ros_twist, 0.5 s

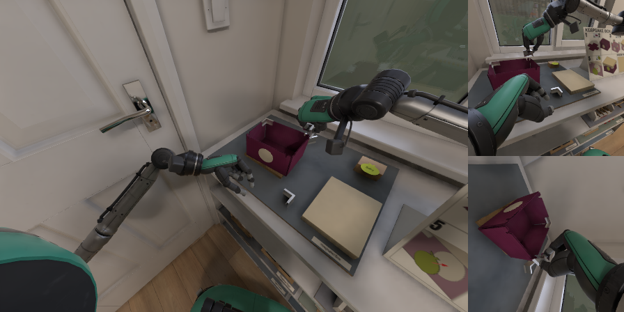R 617 -72 154, 50 -23 -83, 42 91 0, 0, tips 15 37 124, 16 53 126, 7 45 63, -10 42 56, -22 42 51. L 404 81 92, -22 -67 -71, -80 54 -26, 5, tips 15 -32 125, 15 -61 125, 6 -44 74, -10 -40 66, -22 -39 60. Base. Camera 178 26 457, 65 24 -72, 28 -96 -6

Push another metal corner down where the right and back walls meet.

right_twist: {linear: {x: 0.003, y: -0.001, z: -0.027}, angular: {x: 0.22, y: -0.09, z: -0.10}}
right_gripper: {position: 0.000}
right_thumb: {thumb_x: 0.000, thumb_y: 0.000, thumb_z: 0.000}
right_index: {index_x: 0.000, index_y: 0.000, index_z: 0.000}
right_middle: {middle_x: 0.000, middle_y: 0.000, middle_z: 0.000}
right_ring: {ring_x: 0.000, ring_y: 0.000, ring_z: 0.000}
right_little: {little_x: 0.000, little_y: 0.000, little_z: 0.000}
left_twist: {linear: {x: 0.000, y: 0.000, z: 0.000}, angular: {x: 0.00, y: 0.00, z: 0.00}}
left_gripper: {position: 0.005}
left_thumb: {thumb_x: 0.000, thumb_y: 0.000, thumb_z: 0.000}
left_index: {index_x: 0.000, index_y: 0.000, index_z: 0.000}
left_middle: {middle_x: 0.000, middle_y: 0.000, middle_z: 0.000}
left_ring: {ring_x: 0.000, ring_y: 0.000, ring_z: 0.000}
left_little: {little_x: 0.000, little_y: 0.000, little_z: 0.000}
cmd_vel: {linear: {x: 0.000, y: 0.000}, angular: {z: 0.000}}
